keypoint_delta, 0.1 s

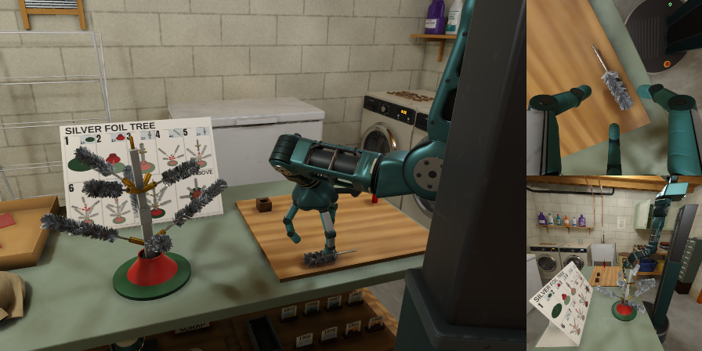R 129 450 748, 13 99 4, -66 12 -74, 78, tips 0 -47 152, 41 24 152, -42 24 152. Base. Camera 526, 0 37 93, 100 -1 0

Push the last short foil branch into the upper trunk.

R503524501484503483514497517t500512500i491494500m509494500 B500500500
